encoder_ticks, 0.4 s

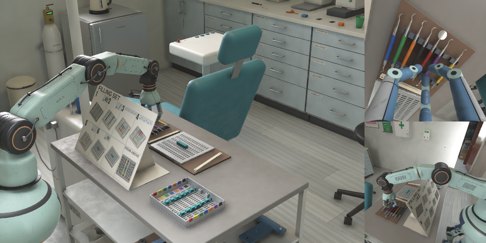R joints -14 62 44 -2 69 14, 659 169 55, 0 0 -100, 100 2 0, 16, tips 0 -16 147, 14 8 146, -13 8 146. Torso joints 305. Base. Camera -466 -1467 1015, 56 70 -44, 77 -63 -3
1885,2758,2546,2028,2830,2206,16,0,-16,147,14,8,146,-13,8,146,305,0,0,2048

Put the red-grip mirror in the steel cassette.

1885,2760,2549,2029,2822,2205,16,0,-16,146,14,8,146,-14,8,146,305,0,0,2048
